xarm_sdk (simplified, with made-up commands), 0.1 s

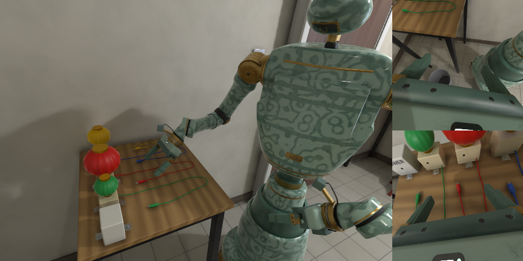R 415 -470 77, 67 -34 -66, -45 -89 0, 110. L 368 36 95, -19 -74 -64, -86 44 -25, 110. Base. Camera 901 33 584, -76 -47 -45, -55 83 6
right.set_servo_cartesian([414.9, -469.9, 76.8, 179.8, -48.7, -26.9])
right.set_gripper_position(850)
left.set_servo_cartesian([368.5, 35.7, 94.8, -158.9, -46.8, -132.6])
left.set_gripper_position(850)
base.move(0.0, 0.0, 0.0)

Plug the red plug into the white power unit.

right.set_servo_cartesian([414.7, -469.7, 76.1, 179.7, -48.8, -26.9])
left.set_servo_cartesian([368.3, 35.6, 94.4, -158.9, -46.8, -132.6])
base.move(0.0, 0.1, 0.0)
